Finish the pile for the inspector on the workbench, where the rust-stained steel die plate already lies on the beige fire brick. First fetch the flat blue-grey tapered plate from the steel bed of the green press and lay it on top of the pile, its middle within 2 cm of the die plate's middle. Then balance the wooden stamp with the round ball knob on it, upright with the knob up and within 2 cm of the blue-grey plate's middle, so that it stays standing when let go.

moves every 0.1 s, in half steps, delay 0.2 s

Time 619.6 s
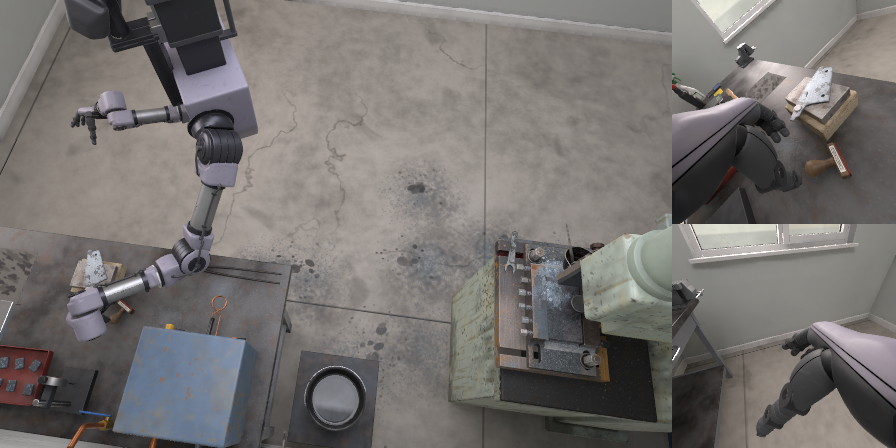C567 R267872496460579453425502566096t515488623i526605624m505606625r484606622l460602603e383854519 L318866324504600506590499456053t515487625i524419625m505419625r486419622l465418610e397827360

hold
hold
hold
L500504500
L502522500
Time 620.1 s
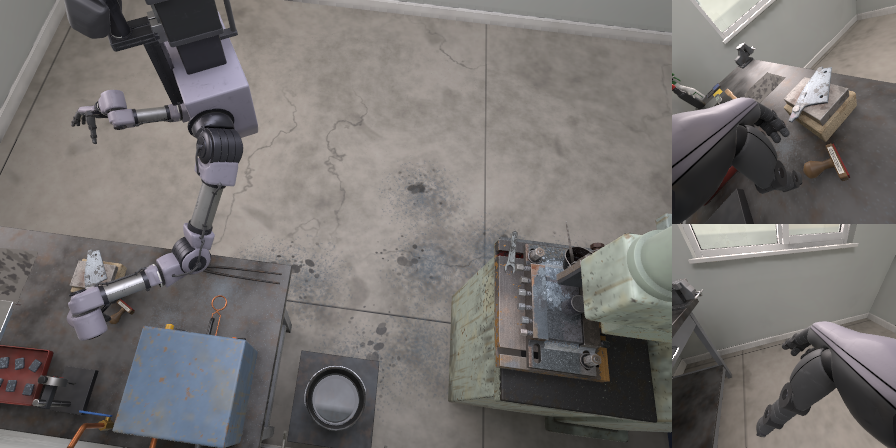C567 R267872496460579453425502566096t515488623i526605624m505606625r484606622l460602603e383854519 L318866324504600505590498456053t515487625i524419625m505419625r486419622l465418610e397827360

L502544502500498500500
L504560502500496500500
L504562502500496500500
L502556502
L502550502
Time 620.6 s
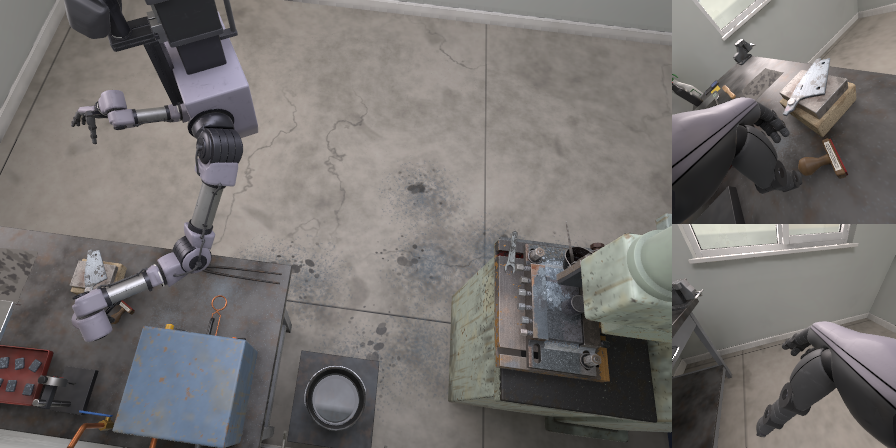C567 R267872496460579453425502566096t515488623i526605624m505606625r484606622l460602603e383854519 L319876324504600506591498458053t515487625i524419625m505419625r486419622l465418610e397829362

L502544502
L502540502
L500536502
L500530502
L500516502
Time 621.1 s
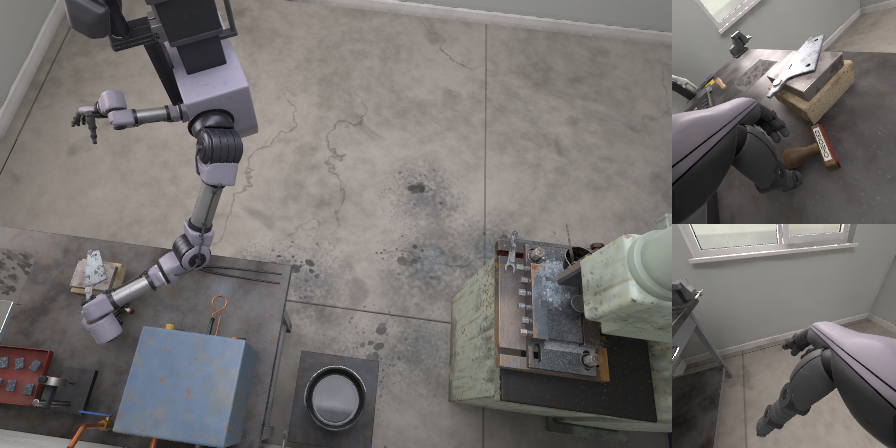C567 R267872496460579453425502566096t515488623i526605624m505606625r484606622l460602603e383854519 L320888324505600506591498458053t515487625i524419625m505419625r486419622l465418610e395830365

hold
hold
L500500498t500496500i500502500m500502500r500502500l500501500
L500500496t500494500i500505500m500505500r500505500l501504500
Lt500491500i499508500m500509500r501508500l502507500
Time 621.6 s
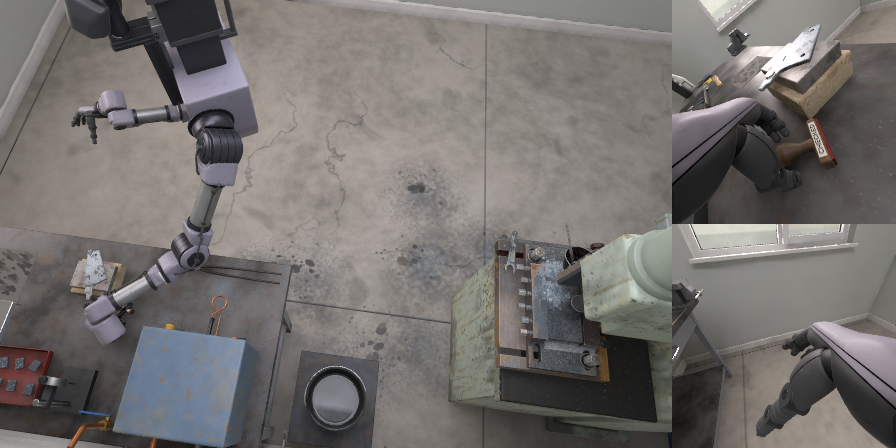C567 R267872496460579453425502566096t515488623i526605624m505606625r484606622l460602603e383854519 L320891324504600506591498458053t515487625i524419625m505419625r486419622l465418610e394830365

Lt500490500i499510500m500510500r501510500l502509500
Lt500489500i499511500m500511500r501511500l502510500
Lt500490500i499511500m500510500r501511500l502510500
Lt501497499i500503499m500502499r501506500l502508500
Lt501493498i500503499m500501499r500503500
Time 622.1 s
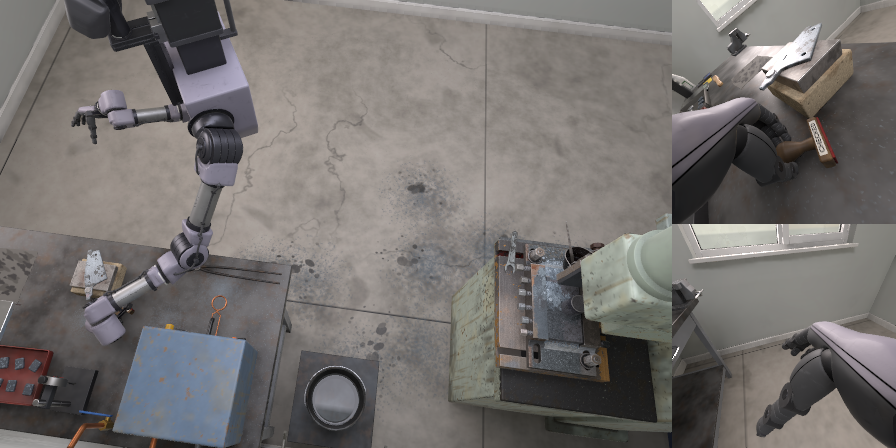C567 R267872496460579453425502566096t515488623i526605624m505606625r484606622l460602603e383854519 L319891324504600506591498458027t515474625i522432626m505432626r487432622l467430610e394830365

Lt502487496i500504498m500502498
Lt501488497
Lt501488497i499507498m500505499r500502500l500501500
Li499508498
hold
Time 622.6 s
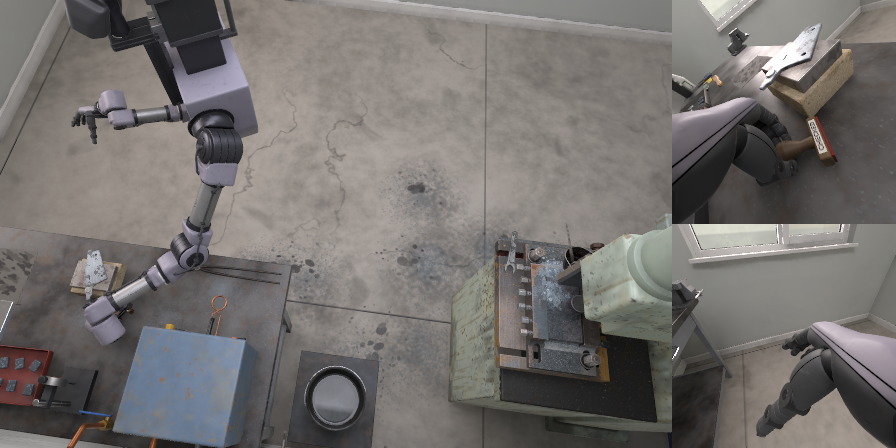C567 R267872496460579453425502566096t515488623i526605624m505606625r484606622l460602603e383854519 L319891324504600506591498458025t515472624i522432625m505432625r488438622l469437610e394830365

hold
L500482500
L500466502500500502500
L500462502494500506500
L500468504491502511500
L500468506485506517500
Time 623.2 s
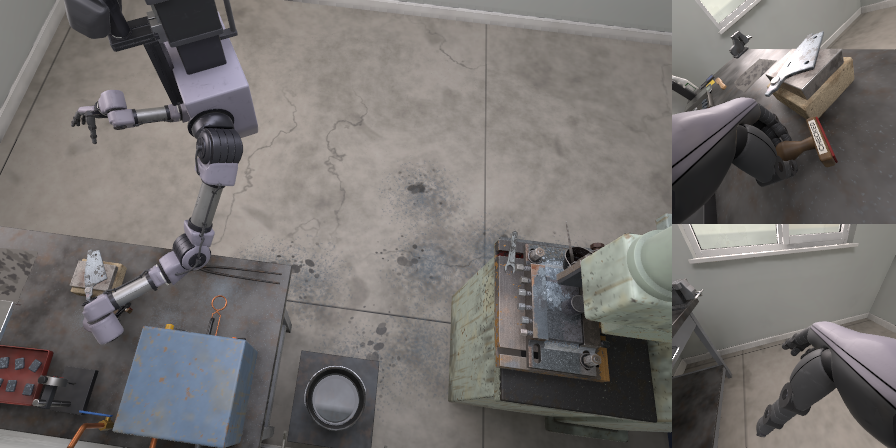C567 R267872496460579453425502566096t515488623i526605624m505606625r484606622l460602603e383854519 L319886324502600504591500458025t515472624i522433625m505432626r488439622l469437610e397831364

L502464508479508523500
L503464510477508525500
L503464510477508525500
L500462508475508525500
L501462510475508525500
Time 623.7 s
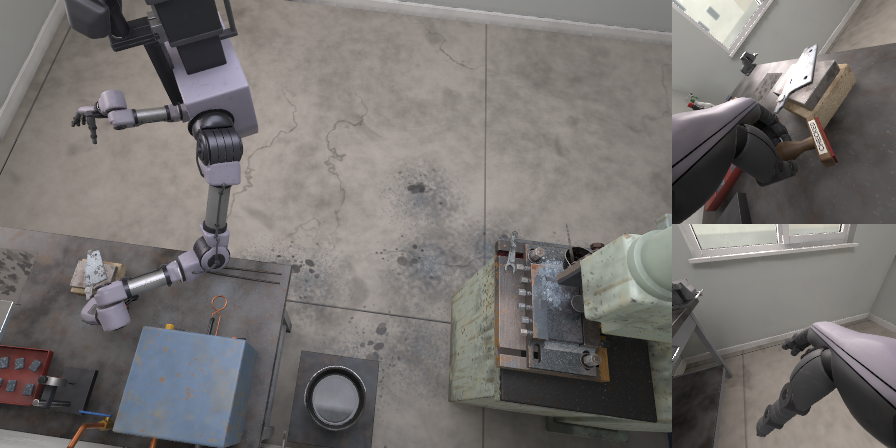C567 R267872496460579453425502566096t515488623i526605624m505606625r484606622l460602603e383854519 L319876326482597486587509452025t515472624i522433625m505432626r488439622l469437610e412836365

L501462512475508525500
L501466512477508525500
L499468512476510527500
L497472516476510527500
L495474520477508525500
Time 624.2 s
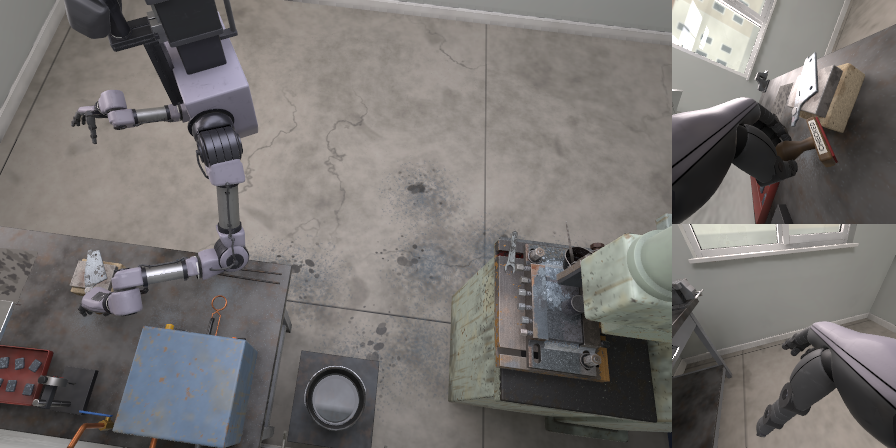C567 R267872496460579453425502566096t515488623i526605624m505606625r484606622l460602603e383854519 L318866328458585468580517442025t515472624i522433625m505432626r488439622l469437610e426838366

L493478522477508525500
L490478527475508525500
L486478537475508525500
L481480545475508525500
L477486549476508527500
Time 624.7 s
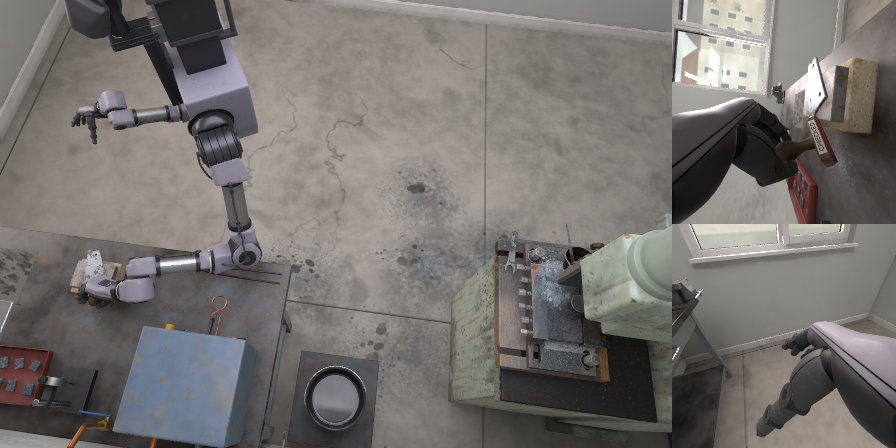C567 R267872496460579453425502566096t515488623i526605624m505606625r484606622l460602603e383854519 L315859334438564455570521432025t515472624i522433625m505432626r488439622l469437610e434841371

L477492553476508527500t500489497m500506498
L475494556475508525500
L475494556477508525500
L473494556477510525500
L475496550477508523500
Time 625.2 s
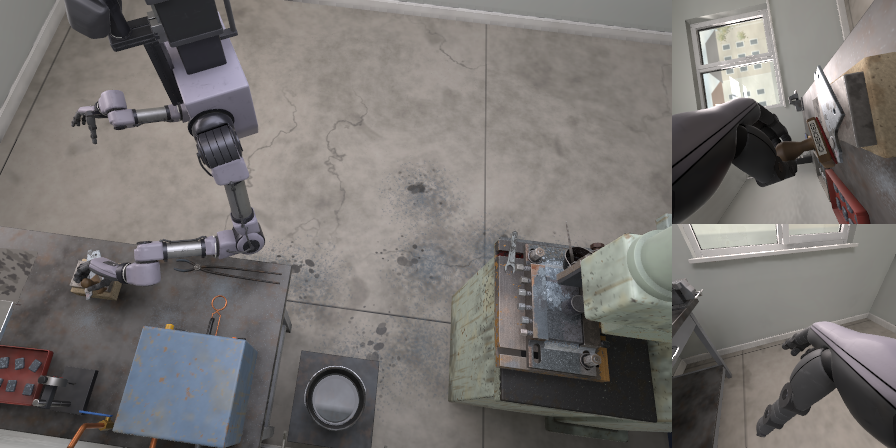C567 R267872496460579453425502566096t515488623i526605624m505606625r484606622l460602603e383854519 L308855348422536449560521423025t514473624i522433625m505432625r488439622l469437610e433848386

L479496545479508521500
L482498535485506517500
L488498527489506513500
L493498514492504506500
hold
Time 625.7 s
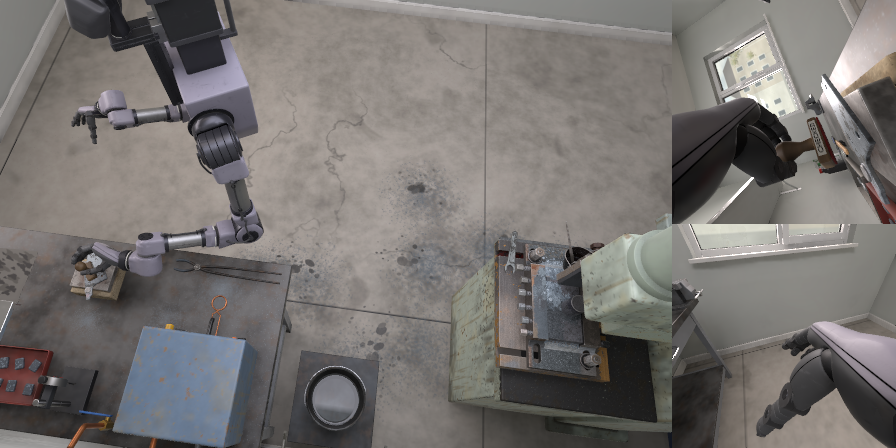C567 R267872496460579453425502566096t515488623i526605624m505606625r484606622l460602603e383854519 L303853359414513450552518416025t514473624i522433625m505432625r488439622l469437610e431851395

L500500500
hold
L498502500
L498516500
L498530502
L500532504
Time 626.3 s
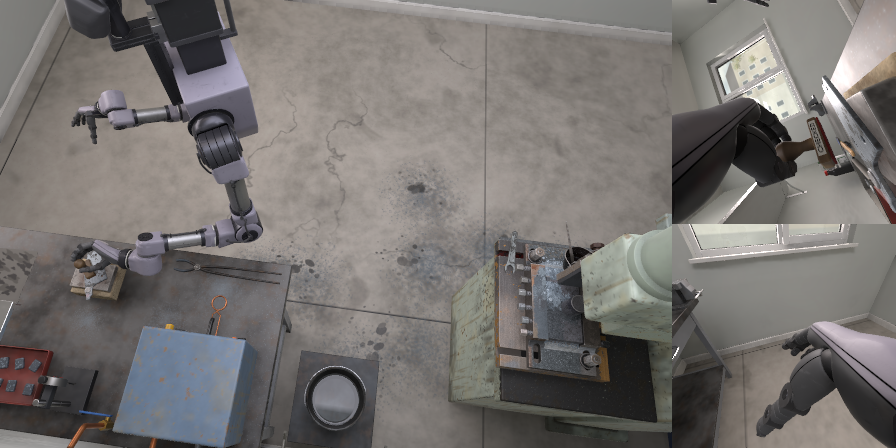C567 R267872496460579453425502566096t515488623i526605624m505606625r484606622l460602603e383854519 L302854360414512451551517416025t514473624i522433625m505432625r488439622l469437610e431851395

L500524502
L500518500
L500514500
L500508500
hold
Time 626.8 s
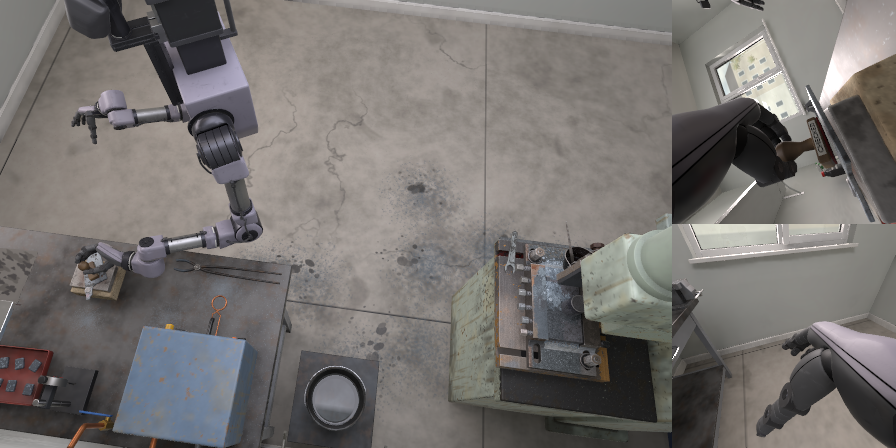C567 R267872496460579453425502566096t515488623i526605624m505606625r484606622l460602603e383854519 L302860360414512451551517416025t514473624i522433625m505432625r488439622l469437610e431851395

Lt503488497i500505499
hold
Lt503491498i500504499m500504498
Lt500497500i500501500m500502500
Lt499500500i500499500m500499500
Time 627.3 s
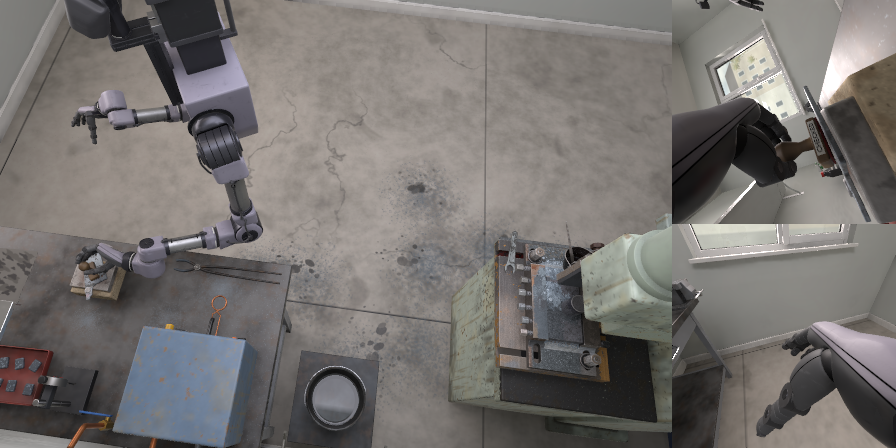C567 R267872496460579453425502566096t515488623i526605624m505606625r484606622l460602603e383854519 L302861360414512451551517416024t514473624i522434625m505432625r488439622l469437610e431851395

Lt499501500r500499500l500499500
Li500499500m500499500r500498500l500498500
L500500500t500501500i500499500m500499500r500498500
Lt500503500i500497500m500497500r500496500l499496500
Lt501507500i501493500m500494500r499492500l498492500
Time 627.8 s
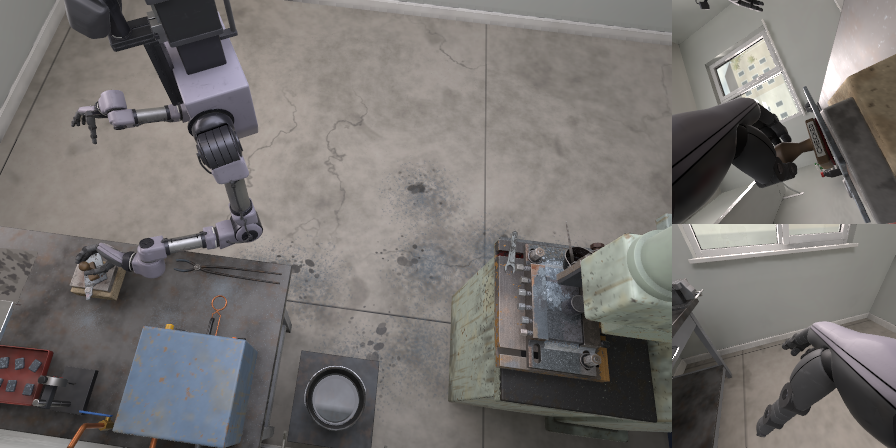C567 R267872496460579453425502566096t515488623i526605624m505606625r484606622l460602603e383854519 L302861360414512451551517416028t513475624i522432625m505431626r488437622l468436610e431851395

Lt501510500i501490500m500491500r499490500l497487500
Lt501508500i501492500r499489500l498488500
Lt501505500r499491500
Li500498500
hold
